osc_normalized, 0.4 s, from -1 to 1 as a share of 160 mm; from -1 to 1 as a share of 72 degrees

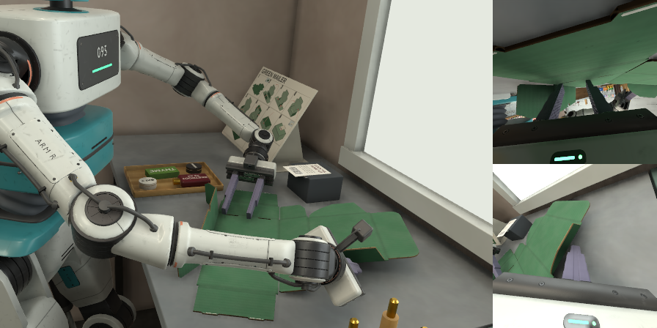R 688 -106 38, 42 76 -50, 51 -65 -55, 0. L 431 134 19, -13 -90 -43, 99 -14 0, 52. Base. Camera 515 -913 536, -6 93 -35, 99 10 8

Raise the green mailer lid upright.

[0.064, 0.136, -0.078, 0.000, 0.000, 0.000, 0.99, 0.000, 0.000, 0.000, 0.000, 0.000, 0.000, 0.19, 0.000, 0.000, 0.000]
